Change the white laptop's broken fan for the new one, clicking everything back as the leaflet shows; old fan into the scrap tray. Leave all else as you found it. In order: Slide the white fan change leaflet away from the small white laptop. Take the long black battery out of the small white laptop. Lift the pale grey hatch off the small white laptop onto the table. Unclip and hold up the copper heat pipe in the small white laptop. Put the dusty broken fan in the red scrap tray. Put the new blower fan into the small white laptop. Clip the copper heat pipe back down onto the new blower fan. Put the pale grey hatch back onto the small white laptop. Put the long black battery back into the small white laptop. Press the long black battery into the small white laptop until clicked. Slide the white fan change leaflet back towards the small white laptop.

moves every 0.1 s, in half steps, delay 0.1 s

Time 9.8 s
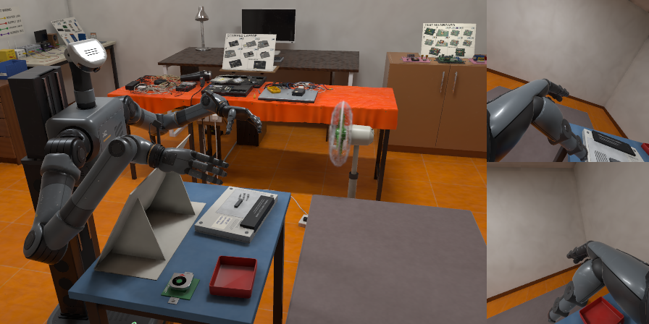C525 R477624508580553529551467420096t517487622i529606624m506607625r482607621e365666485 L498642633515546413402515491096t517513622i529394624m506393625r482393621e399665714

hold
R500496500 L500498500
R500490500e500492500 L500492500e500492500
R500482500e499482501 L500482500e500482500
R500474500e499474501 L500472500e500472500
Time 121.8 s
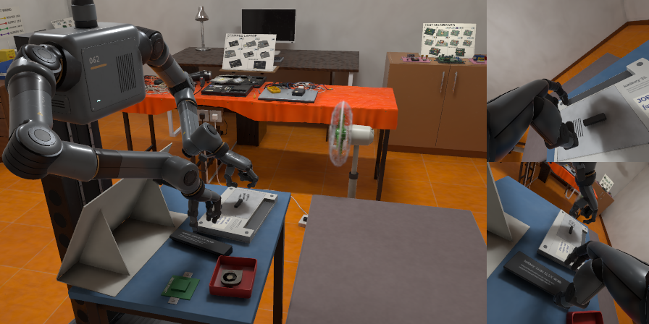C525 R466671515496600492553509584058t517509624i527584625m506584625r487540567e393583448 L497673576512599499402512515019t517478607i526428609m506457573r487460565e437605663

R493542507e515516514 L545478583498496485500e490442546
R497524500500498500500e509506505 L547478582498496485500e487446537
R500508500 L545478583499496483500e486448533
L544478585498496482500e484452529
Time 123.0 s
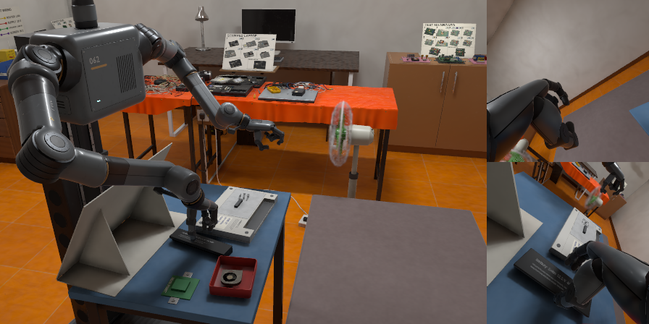C525 R464680518495599489548512587058t517509624i527584625m506584625r487540567e396587451 L527659629544590498411545504019t517478607i526429609m506457575r487460566e427579680

hold
hold
hold
hold
R499508499501504501500
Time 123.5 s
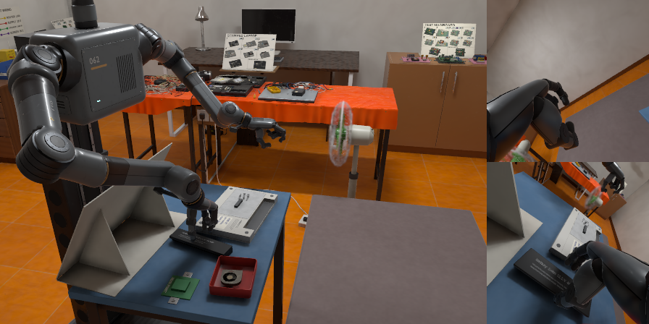C525 R464680518495599489548512587058t517509624i527584625m506584625r487540567e396587451 L529659632546589498411546504019t517478607i526429609m506457575r487460566e426579680

R497518497501506501500
R497524497500504500500
R499524499
R500522500
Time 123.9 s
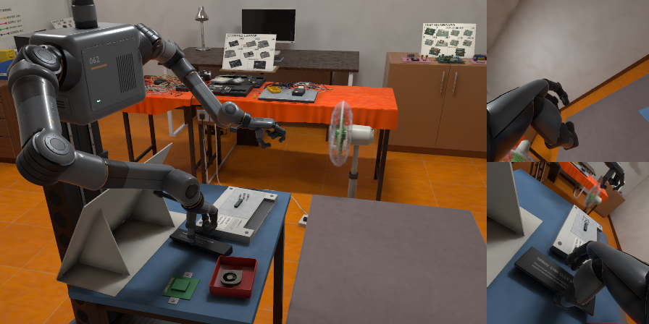C525 R463683517494599490550512586058t517509624i527584625m506584625r487540567e395589451 L528659632546589498411546504019t517478607i526429609m506457575r487460566e426579680

R501518501
R500514500
R499512499
R500506500
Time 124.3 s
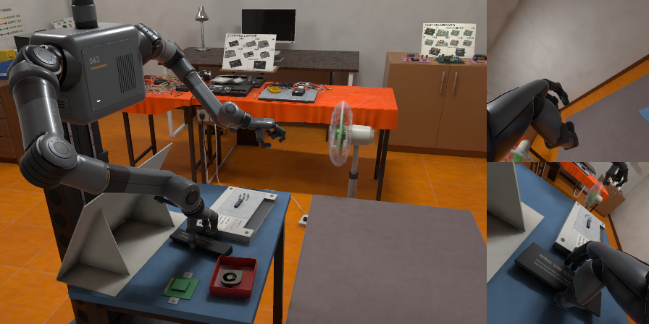C525 R463687517494599490550512586058t517509624i527584625m506584625r487540567e396591453 L528659632546589498411546504019t517478607i526429609m506457575r487460566e426579680

hold
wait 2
Rt500505500i500496500m500495500
hold
Ri500495500m500495500
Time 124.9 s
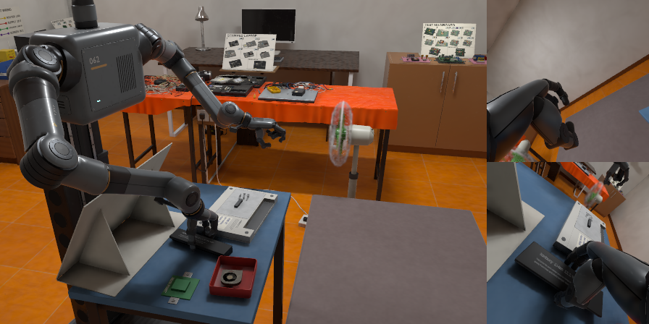C525 R463688518494599490550512586054t517512624i527583625m506582625r487540567e396591453 L528659632546589498411546504019t517478607i526429609m506457575r487460566e426579680

Rt500499500i500495500m500495500
Ri500495500m500495500
Ri500495500m500495500
Ri499495500m500500499
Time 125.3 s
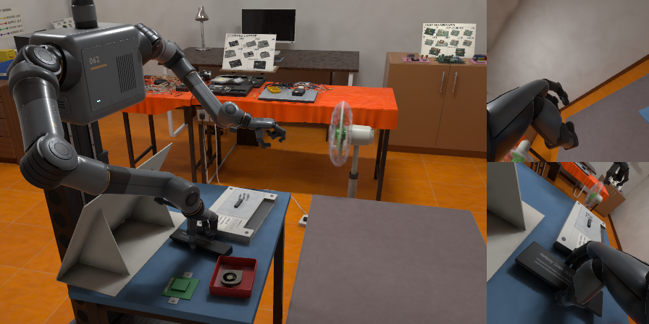C525 R463688518494599490550512586049t517511624i526576625m506576625r487540567e396591453 L529659632546589498411546504019t517478607i526429609m506457575r487460566e426579680

Ri499494500
Rt500508500i500497500m500496499
Rt501523497i499491498m500488498r500500498
Rt503537492i499484496m500482495r500500497
Rt504539489i499482495m500482494
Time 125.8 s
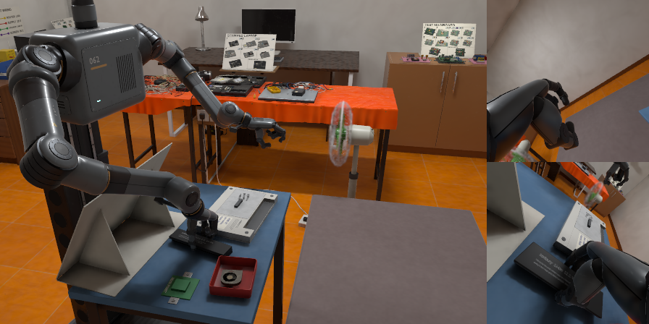C525 R463688517494599490550512586044t516513624i526574625m506574624r487540565e396591453 L528659632546589498411546504019t517478607i526429609m506457575r487460566e426579680

Rt504540489i498480495m500480494r500500497
R500500500r500500497
hold
Rm500480493r500500497
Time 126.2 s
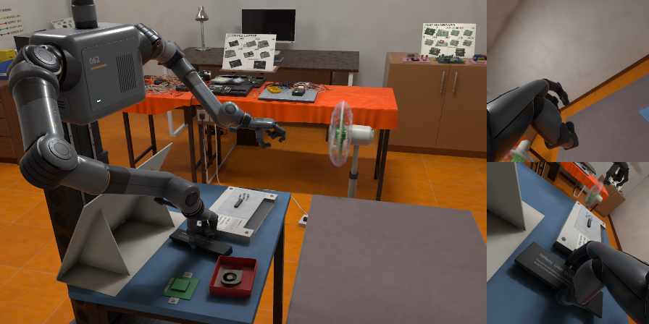C525 R463688517494599490550512586044t516514624i526574625m506574625r487540562e396591453 L528659632546589498411546504019t517478607i526429609m506457575r487460566e426579680

hold
R500488500
R500466500r500501498
R507436498500504500500
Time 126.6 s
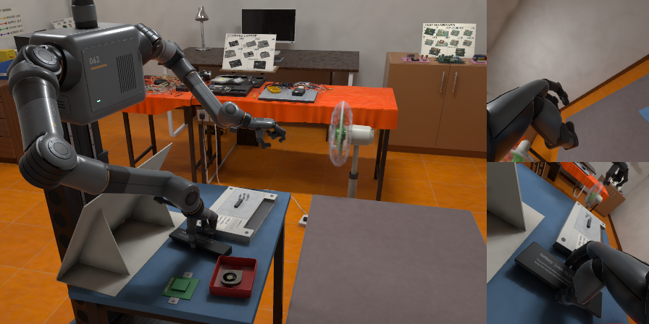C525 R463685517494599490550512586044t516514624i526574625m506574625r487540559e395590452 L529659632546589498411546504019t517478607i526429609m506457575r487460566e426579680

R517412497500508500500
R534406496500516500500r500501498
R556412492500526500500
R569422491500532500500
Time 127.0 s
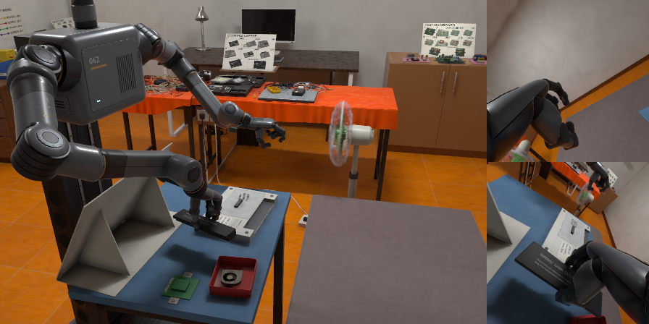C525 R471666516493599491560512579044t516514624i526574625m506574625r487542557e396583449 L528658632546589498411546504019t517478607i526429609m506457575r487460566e426579680

R573432495501534501500
R569444499501536501500e533492512
R565452503500538500500e532500516
R560460509500536497500e530508520
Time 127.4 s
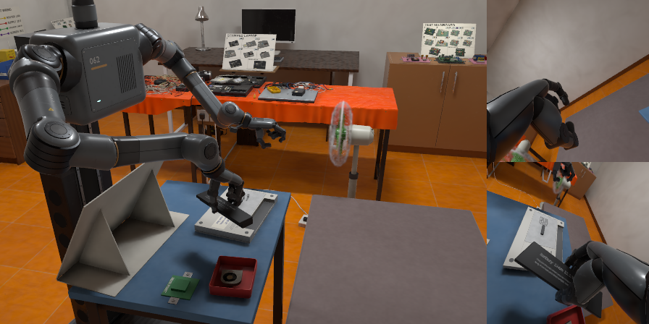C525 R486654516489599494579512560044t516514624i526574625m506574625r487542557e402582451 L529659632546589498411546504019t517478607i526429609m506457575r487460566e426579680

R557470515500536497500e532512524
R552478521500536500500e535516530
R546486527500536500500e534520534
R541494533500538497500e534522537
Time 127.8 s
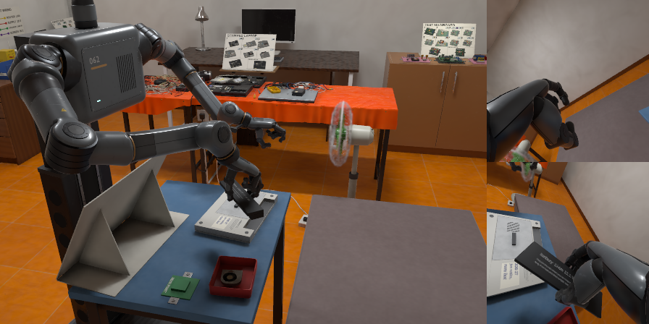C525 R498649520488599497593512535044t516514624i526574625m506574625r487542557e410585457 L529659632546589498411546504019t517478607i526429609m506457575r487460566e426579680

R537502537500536497500
R533510541500536500500
R528516546500536500500
R523526552500536497500
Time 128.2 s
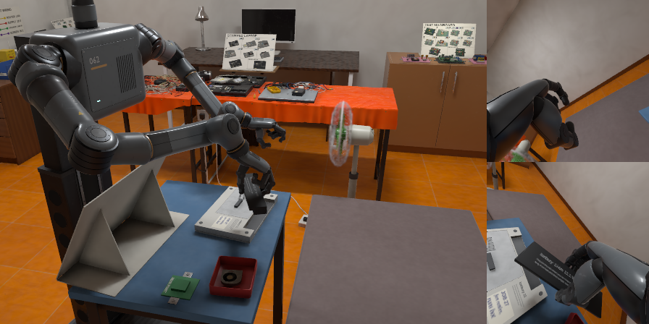C525 R505650527488599500599512511044t516514624i526574625m506574625r487542556e416589465 L528659632546589498411546504019t517478607i526429609m506457575r487460566e426579680

R518536557500536497500
R511548565500536500500
R505560573500536500500
R500570576500534500500
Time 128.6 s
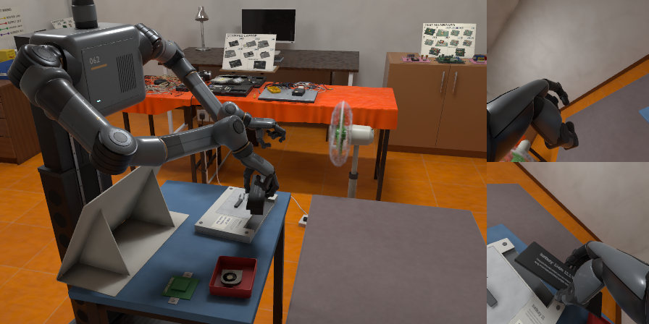C525 R509659540488599504598512484044t516514624i526574625m506574625r487542556e422597479 L529659632546589498411546504019t517478607i526429609m506457575r487460566e426579680

R497572574499532499500e512528593
R496566557500524497500e507518578
R498556531500512497500e503510549
R497538509500504500500e504502523
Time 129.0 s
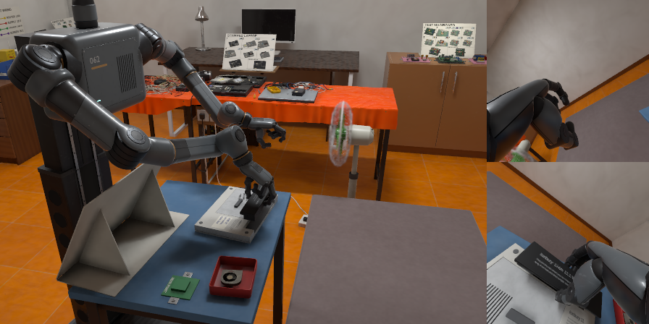C525 R509674554490599506592512464044t516514624i526574625m506574625r487542556e424603499 L529659632546589498411546504019t517478607i526429609m506457575r487460566e426579680

R497516500e503498506
hold
hold
hold
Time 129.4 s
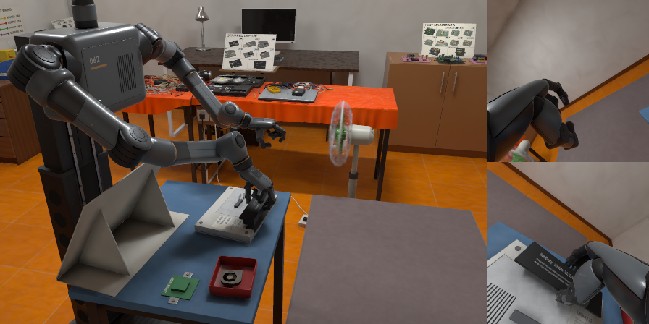C525 R509677555490599506592512463044t516514624i526574625m506574625r487542556e425603502 L529659632546589498411546504019t517478607i526429609m506457575r487460566e426579680

R500504500497500500500
R501510496496500502500e510490507
R501512496e513488504
R500512497e509492503
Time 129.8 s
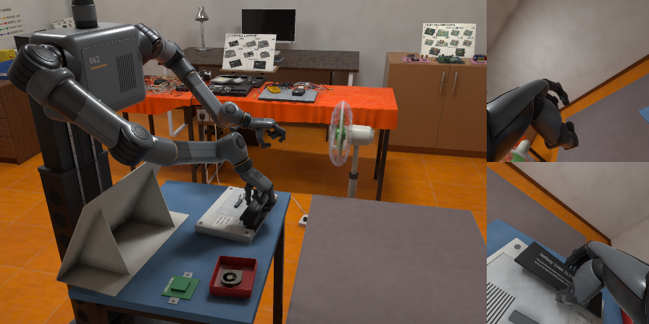C525 R509679554489599504592512463044t516514624i526574625m506574625r487542556e426602503 L529659632546589498411546504019t517478607i526429609m506457575r487460566e426579680

R500512500e507494504
R500512500e507492504
R499510499e506492503
R499506501t505539488m500480492r500501500e506492503
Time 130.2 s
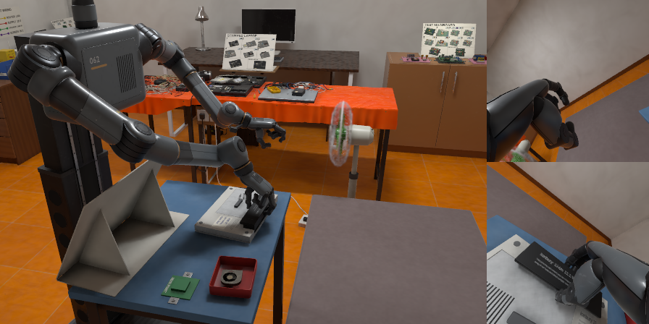C525 R509682554489599504592512463044t516514624i526574625m506574625r487542556e428600504 L529659632546589498411546504019t517478607i526429609m506457575r487460566e426579680

R499506501e506494503
R499506501e507494501
hold
hold
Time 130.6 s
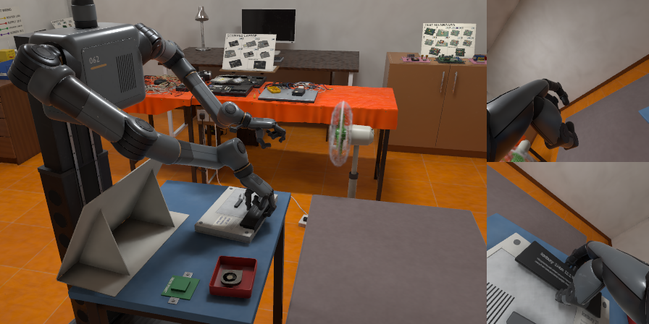C525 R509684554489599504592512462043t516514623i526574625m506574625r486543556e429599504 L529659632546589498411546504019t517478607i526429609m506457575r487460566e426579680

hold
Rt503521497i499490498m500489497
Rt500499500i500499500m500499500e507490498
R500498503i500501500m500501500
R500496503t500499500i500501500m500501500e510488498
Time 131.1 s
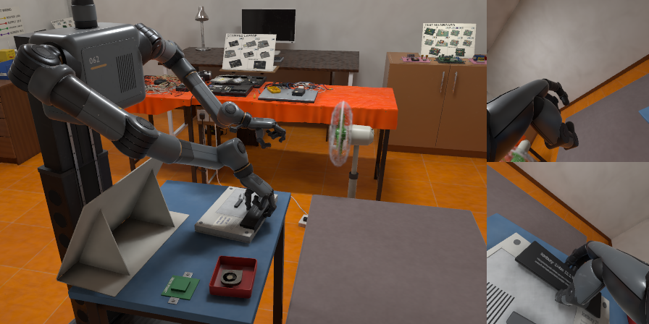C525 R509684554489599504592512463047t516512624i526575625m506575625r486543556e430597503 L529659632546589498411546504019t517478607i526429609m506457575r487460566e426579680

R499496501t500499500i500502500m500502500
R500494500t500498500i500502500m500502500
R499482499t501495500i501508500m500508500r500499504
R499470499t501497500i501508500m500508500r500499505
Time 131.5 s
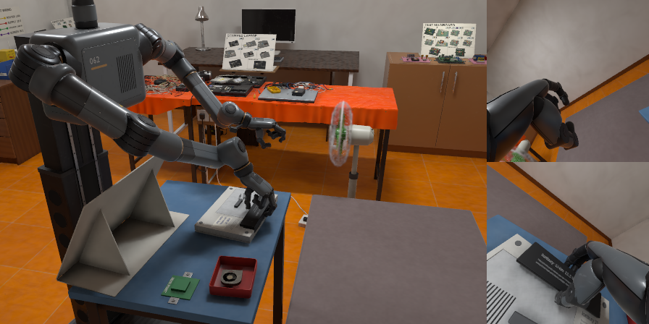C525 R509682554489599504592512463053t516509624i526579625m506579625r486543557e431596502 L528659632546589498411546504019t517478607i526429609m506457575r487460566e426579680

R497466503i501506500m500506500r500499505e499496483
R490470507500500497500t500501500m500502499r500499505
R473482511i500500499r500499505
R461492516i500499500r500499504
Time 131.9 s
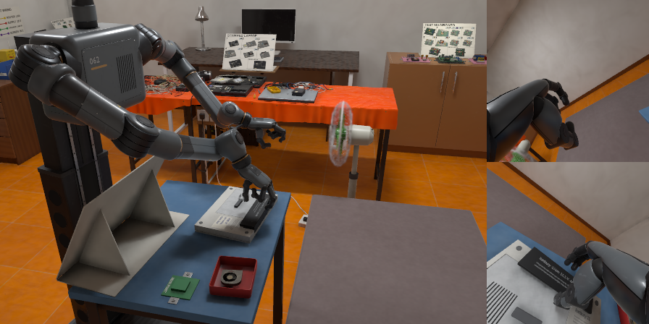C525 R506675556491599504592510463060t517508624i527585625m506585624r487541564e430595498 L529659632546589498411546504019t517478607i526429609m506457575r487460566e426579680

R466506512t500501500
R481516509
R493522504
R499520501
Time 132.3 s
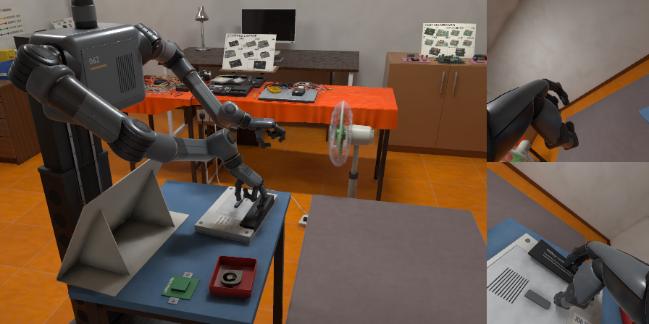C525 R501678558491599504592510463059t517509624i527584625m506585624r487540566e429598498 L528659632546589498411546504019t517478607i526429609m506457575r487460566e426579680

R500520500
R497524500
R499520499i500502500
hold
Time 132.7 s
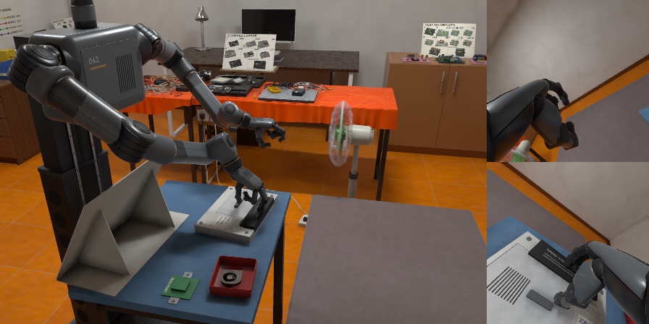C525 R502680558492600504592509463058t517509624i527583625m506585624r487540566e428598499 L528658632546589498412546504019t517478607i526429609m506457575r487460566e426579680

hold
R497492497t500506500i500495500m500495500e505490494 Lt500506500i500494500
R497466497t500511500m500489500e509480481 Lt500512506i501489506
R500434492t500511500i499490500m500489500e512472467 Lt500515513i501484514
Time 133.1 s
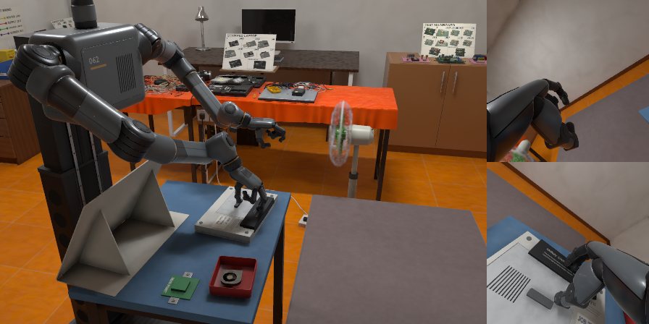C525 R501678558491600504592510463053t517512624i527581625m506582624r487540566e428598498 L528659632546589498411546504023t517481608i526426609m506457575r487460566e426579680

R492414482502500504500t500508500i500496500m500497500 Lt500514515i501486515
R484412461502500507500t500499500m500499500
R478420441502500507500t500500499i500498500m500499500 Li500497503
R475432427503500508500t501513497i499491498m500492498r500500499e482466420
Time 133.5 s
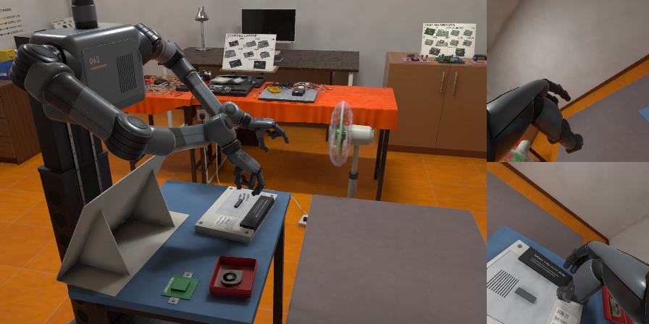C525 R498659550488599505592513463040t517519623i526575625m506575624r487540566e428590483 L528659632546589498411546504048t517497623i528409625m506457575r487460566e426579680

R475438422503500508500t500501500i500498500m500499500r500500501e475464419 Lt500502500
R475440419502500510500t500507500i500496500m500497500r500500499e469464425
R472440419502500510500t499494502i500503501m500502502r500500501e464464428
R472440419503500508500t500496501m500501501e459464432
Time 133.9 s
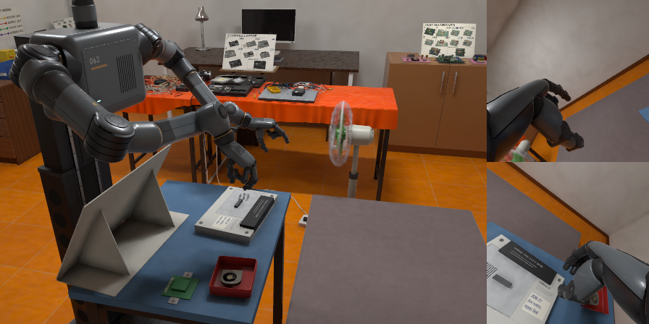C525 R492646533482598508591519463029t517525623i526570625m506571624r487540566e421583466 L529659632546589498411546504050t517499624i528409625m506457575r487460566e426579680

R470440418503502508500e455462436
R470440418503502511500t500498500
R472440419503500511500
R472440419502500510500
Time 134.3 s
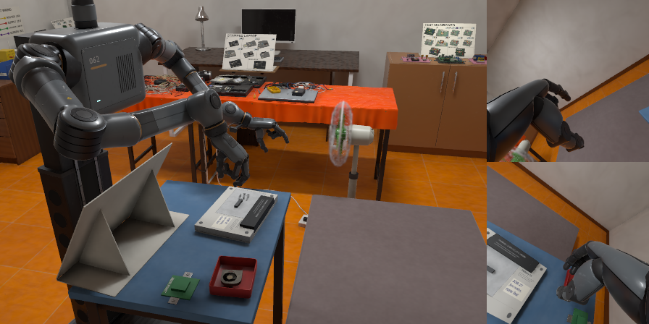C525 R486633515476597511589526463035t517521624i526572625m506573625r487540567e411575453 L528659632546589498411546504050t517499624i528409625m506457575r487460566e426579680

R472440419503500508500
R472442419505500510500
R472442419503500511500e449452466
R472442422503500508500e448450471
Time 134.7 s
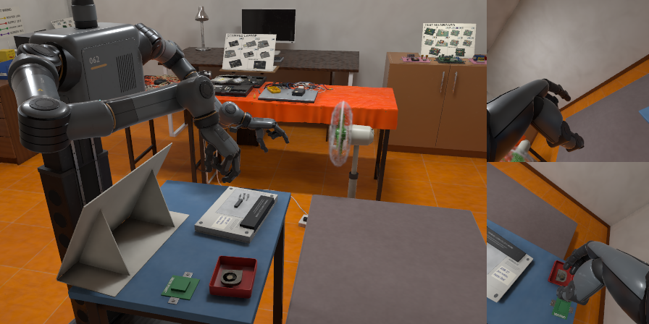C525 R480622500471595513587532463035t517521624i526572625m506573625r487540567e401568446 L528659632546589498411546504050t517499624i528409625m506457575r487460566e426579680

R475446427502502507500
R481458444502502507500
R487470461
R494484480500500503500
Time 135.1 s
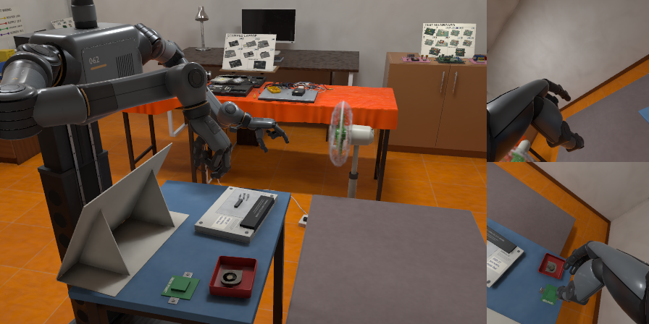C525 R475611486467593515585536463035t517521624i526572625m506573625r487540567e391559441 L528658632546589498411546504050t517499624i528409625m506457575r487460566e426579680

hold
R500500500
hold
B499500500
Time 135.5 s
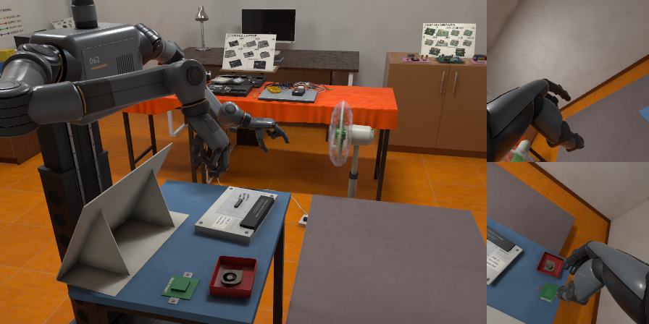C525 R474610485466593515585537463035t517521624i526572625m506573625r487540567e390558441 L529659632546589498411546504050t517499624i528409625m506457575r487460566e426579680

B493500501
B482500502
B468500504
B457500505
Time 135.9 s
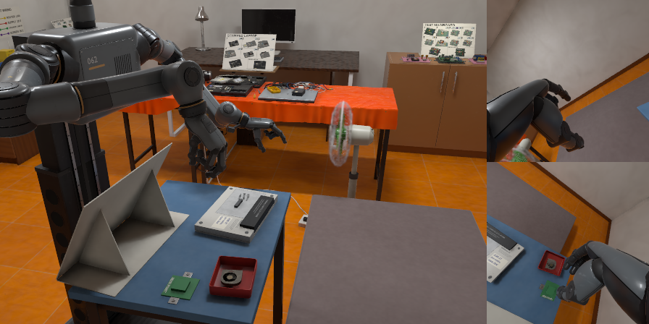C525 R469611488465593515585538464035t517521624i526572625m506573625r487540567e383558444 L523659635546589498411546504050t517499624i528409625m506457575r487460566e419579684

B448500507
B442499508
B439499508
B439500506
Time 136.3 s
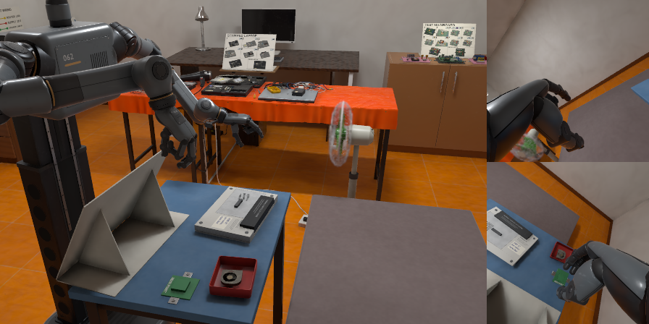C525 R451610501466593514586537465035t517521624i526572625m506573625r487540567e370558453 L501659649546589499411546502050t517499624i528409625m506457575r487460566e402579693

B442500504
B449500506
B458500506
B469500503
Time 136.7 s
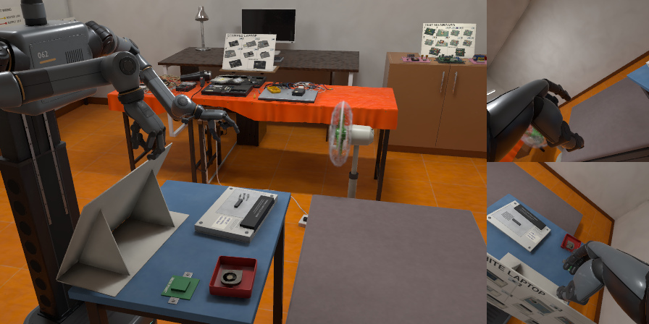C525 R430610513466593513587537467035t517521624i526572625m506573625r487540567e349558464 L478658662547588499412547501050t517499624i528409625m506457575r487460566e377579705

B482500502
hold
hold
hold
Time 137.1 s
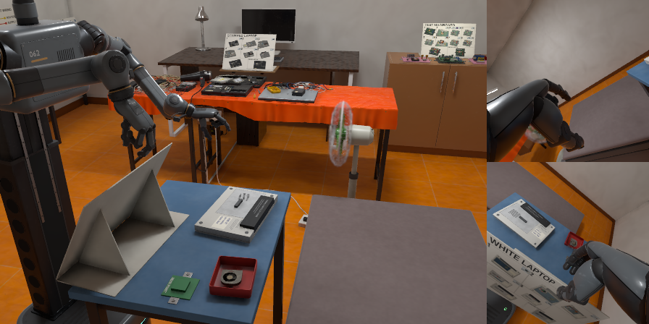C525 R425610516465593513587537467035t517521624i526572625m506573625r487540567e342558468 L472658666547589500411547500050t517499624i528409625m506457575r487460566e368579709

hold
hold
R496498502
hold
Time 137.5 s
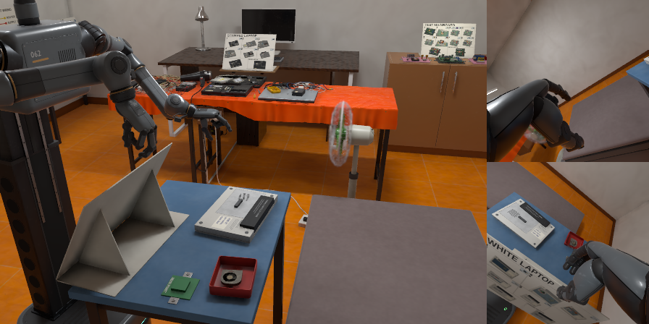C525 R425610516465593513587537467035t517521624i526572625m506573625r487540567e343558468 L472658665546589500411546500050t517499624i528409625m506457575r487460566e368579709

hold
hold
hold
R497526500
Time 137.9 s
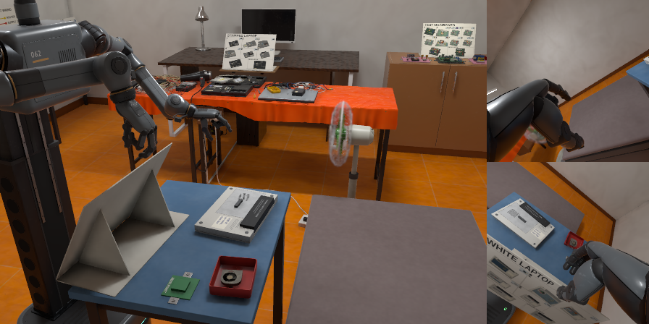C525 R425610515465593513587537467035t517521624i526572625m506573625r487540567e342558468 L473659665546589500411546500050t517499624i528409625m506457575r487460566e368579709

R496554499
R489572500
R480576504
R478562506
